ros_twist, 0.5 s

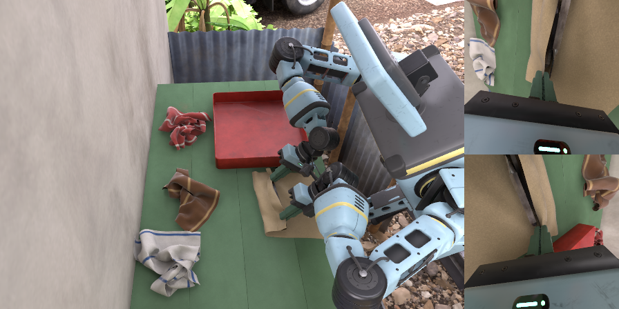R 458 -30 33, 63 1 -78, 78 0 63, 1. L 450 120 36, 62 -1 -79, -79 0 -62, 2. Base. Camera 642 735 974, -4 -68 -73, -100 6 0

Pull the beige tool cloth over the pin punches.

right_twist: {linear: {x: -0.010, y: 0.000, z: -0.007}, angular: {x: -0.02, y: -0.04, z: -0.02}}
right_gripper: {position: 0.001}
left_twist: {linear: {x: -0.011, y: 0.000, z: -0.007}, angular: {x: 0.02, y: -0.05, z: 0.00}}
left_gripper: {position: 0.000}
cmd_vel: {linear: {x: 0.000, y: 0.000}, angular: {z: 0.000}}
